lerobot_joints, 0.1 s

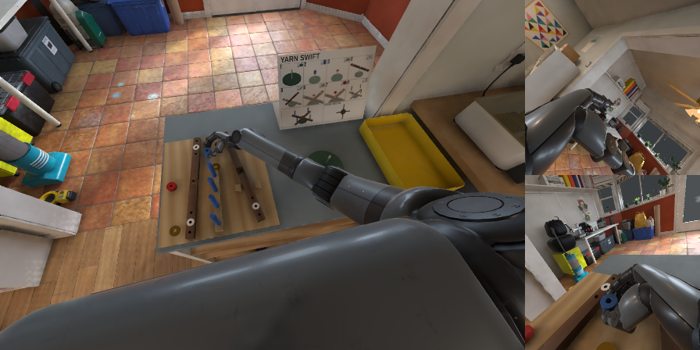R joints 34 9 -39 59 74 -29 11, 620 96 45, -17 77 -61, 97 23 1, 25, tips 17 27 123, 26 69 124, 6 67 124, -13 40 61. L joints -14 61 69 133 -138 64 -71, 437 461 692, 99 -13 1, -13 -96 -24, 96, tips 17 13 122, 29 -106 123, 6 -107 125, -18 -107 121. Torso joints 761. Base. Head -13 62. Camera 114 -15 697, 46 -11 -88, -23 -97 0
{"right_j1.pos": 33.7, "right_j2.pos": 9.1, "right_j3.pos": -38.8, "right_j4.pos": 58.9, "right_j5.pos": 74.2, "right_j6.pos": -28.9, "right_j7.pos": 11.3, "right_grip.pos": 26, "right_thumb_x.pos": 16.5, "right_thumb_y.pos": 26.8, "right_thumb_z.pos": 123.0, "right_index_x.pos": 25.5, "right_index_y.pos": 68.7, "right_index_z.pos": 124.4, "right_middle_x.pos": 5.6, "right_middle_y.pos": 67.0, "right_middle_z.pos": 124.1, "right_ring_x.pos": -13.2, "right_ring_y.pos": 40.2, "right_ring_z.pos": 61.4, "left_j1.pos": -14.3, "left_j2.pos": 61.0, "left_j3.pos": 68.9, "left_j4.pos": 133.3, "left_j5.pos": -138.0, "left_j6.pos": 64.1, "left_j7.pos": -70.8, "left_grip.pos": 100, "left_thumb_x.pos": 16.8, "left_thumb_y.pos": 12.6, "left_thumb_z.pos": 122.0, "left_index_x.pos": 29.1, "left_index_y.pos": -106.0, "left_index_z.pos": 123.5, "left_middle_x.pos": 5.6, "left_middle_y.pos": -106.9, "left_middle_z.pos": 124.6, "left_ring_x.pos": -18.0, "left_ring_y.pos": -107.0, "left_ring_z.pos": 121.0, "t1.pos": 761.2, "forward.pos": 0.0, "left.pos": 0.0, "turn_left.pos": 0.0, "pan.pos": -13.4, "tilt.pos": 61.6}

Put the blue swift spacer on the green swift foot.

{"right_j1.pos": 30.7, "right_j2.pos": 13.1, "right_j3.pos": -39.2, "right_j4.pos": 69.4, "right_j5.pos": 65.8, "right_j6.pos": -30.9, "right_j7.pos": 22.3, "right_grip.pos": 10, "right_thumb_x.pos": 18.5, "right_thumb_y.pos": 42.8, "right_thumb_z.pos": 119.0, "right_index_x.pos": 24.5, "right_index_y.pos": 59.7, "right_index_z.pos": 122.4, "right_middle_x.pos": 5.6, "right_middle_y.pos": 60.0, "right_middle_z.pos": 122.1, "right_ring_x.pos": -13.2, "right_ring_y.pos": 40.2, "right_ring_z.pos": 59.3, "left_j1.pos": -14.2, "left_j2.pos": 61.0, "left_j3.pos": 68.9, "left_j4.pos": 133.4, "left_j5.pos": -138.0, "left_j6.pos": 64.2, "left_j7.pos": -70.8, "left_grip.pos": 100, "left_thumb_x.pos": 16.8, "left_thumb_y.pos": 12.6, "left_thumb_z.pos": 122.0, "left_index_x.pos": 29.1, "left_index_y.pos": -105.9, "left_index_z.pos": 123.5, "left_middle_x.pos": 5.6, "left_middle_y.pos": -106.9, "left_middle_z.pos": 124.6, "left_ring_x.pos": -18.0, "left_ring_y.pos": -107.0, "left_ring_z.pos": 121.0, "t1.pos": 761.2, "forward.pos": 0.0, "left.pos": 0.0, "turn_left.pos": 0.0, "pan.pos": -13.4, "tilt.pos": 61.6}
